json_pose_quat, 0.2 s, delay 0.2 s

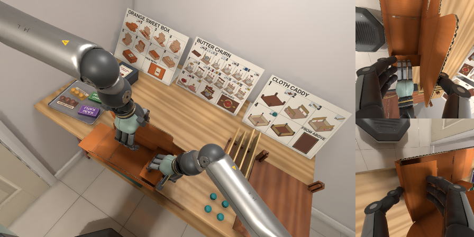R 489 -21 84, 0 41 -91, -1 91 41, 48, tips 0 -33 145, 23 32 147, 0 32 147, -23 33 147. L 496 94 261, 24 -14 -96, 97 5 24, 77, tips 0 49 145, 23 -46 147, 0 -46 147, -23 -46 147. Base. Camera 210 -106 828, 59 17 -79, 50 -85 19
{"right": {"position": [0.489, -0.021, 0.084], "rotation": [0.001, 0.003, -0.978, -0.208], "gripper": 0.048, "thumb": [0.000, -0.033, 0.145], "index": [0.023, 0.032, 0.147], "middle": [0.000, 0.032, 0.147], "ring": [-0.023, 0.033, 0.147]}, "left": {"position": [0.496, 0.094, 0.261], "rotation": [0.136, 0.688, 0.712, 0.036], "gripper": 0.077, "thumb": [0.000, 0.049, 0.145], "index": [0.023, -0.046, 0.147], "middle": [0.000, -0.046, 0.147], "ring": [-0.023, -0.046, 0.147]}, "base": [0.000, 0.000, 0.000]}

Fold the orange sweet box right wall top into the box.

{"right": {"position": [0.492, -0.015, 0.060], "rotation": [0.003, 0.025, -0.992, -0.121], "gripper": 0.044, "thumb": [0.000, -0.031, 0.145], "index": [0.023, 0.031, 0.147], "middle": [0.000, 0.030, 0.147], "ring": [-0.023, 0.031, 0.147]}, "left": {"position": [0.497, 0.093, 0.260], "rotation": [0.134, 0.689, 0.711, 0.035], "gripper": 0.075, "thumb": [0.000, 0.047, 0.145]}}
